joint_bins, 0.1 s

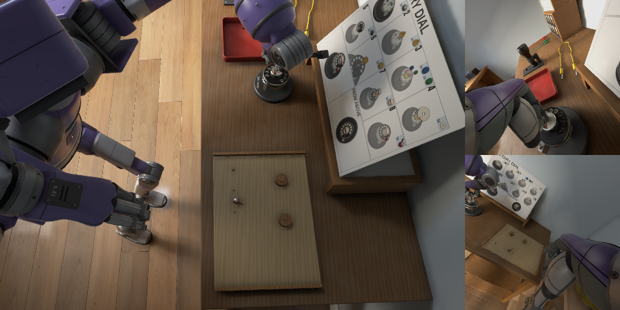R joints -22 114 116 134 114 -101 60, 309 -183 1201, 0 0 -100, 97 25 0, 96, tips 15 -12 123, 21 106 124, 4 106 125, -13 107 122. L joints 146 50 -127 94 90 -107 156, 484 375 953, 2 1 -100, 49 -87 0, 0, tips 21 -44 80, 18 -45 123, 6 -44 75, -10 -40 67. Torso joints 382. Base. Camera 531 -255 1732, -10 39 -92, 95 30 2

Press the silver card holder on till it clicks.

128 129 128 128 128 128 128 255 128 128 128 128 128 128 128 128 128 128 128 128 128 128 128 127 128 128 127 0 128 128 128 128 126 128 128 128 128 128 128 128 128 128 128 128
